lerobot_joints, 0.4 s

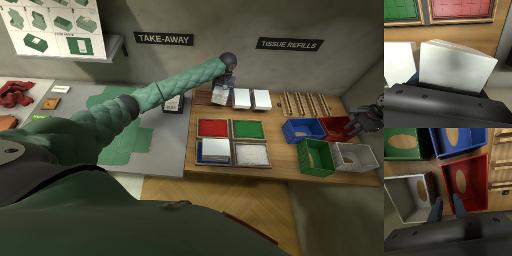R joints 25 49 -22 87 52 -95 82, 763 -571 121, 0 0 -100, 94 34 0, 26. L joints 45 21 -55 84 47 -96 46, 827 67 106, 1 0 -100, 1 100 0, 81. Torso joints 930. Base. Camera 132 16 825, 50 16 -85, 30 -95 -1
{"right_j1.pos": 24.8, "right_j2.pos": 48.6, "right_j3.pos": -21.7, "right_j4.pos": 86.5, "right_j5.pos": 52.2, "right_j6.pos": -95.1, "right_j7.pos": 81.5, "right_grip.pos": 23, "left_j1.pos": 45.1, "left_j2.pos": 21.5, "left_j3.pos": -54.7, "left_j4.pos": 84.0, "left_j5.pos": 46.6, "left_j6.pos": -96.3, "left_j7.pos": 45.8, "left_grip.pos": 74, "t1.pos": 930.5, "forward.pos": 0.0, "left.pos": 0.0, "turn_left.pos": 0.0}

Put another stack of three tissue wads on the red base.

{"right_j1.pos": 24.9, "right_j2.pos": 48.5, "right_j3.pos": -21.8, "right_j4.pos": 86.3, "right_j5.pos": 52.1, "right_j6.pos": -95.1, "right_j7.pos": 81.4, "right_grip.pos": 23, "left_j1.pos": 44.6, "left_j2.pos": 26.3, "left_j3.pos": -56.3, "left_j4.pos": 97.6, "left_j5.pos": 50.6, "left_j6.pos": -101.2, "left_j7.pos": 36.4, "left_grip.pos": 72, "t1.pos": 930.4, "forward.pos": 0.0, "left.pos": 0.0, "turn_left.pos": 0.0}
